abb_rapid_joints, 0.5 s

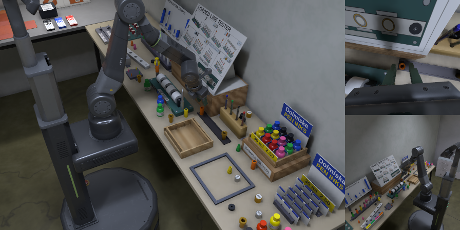R joints 11 29 103 22 29 -43, 515 -108 89, 39 10 -91, 26 -97 0, 31. Torso joints 404. Base. Camera -170 -1174 1088, 33 68 -65, 89 -45 -1
MoveAbsJ [10.7,28.6,102.6,21.5,28.6,-42.7], vmax, fine, tool0;
g_MoveTo 30.7;
Set_torso [404.3];
Set_base [0.0,0.0,0.0];

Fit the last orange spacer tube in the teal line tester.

MoveAbsJ [10.9,32.6,103.4,25.8,24.3,-48.0], vmax, fine, tool0;
Set_base [0.0,0.1,0.0];
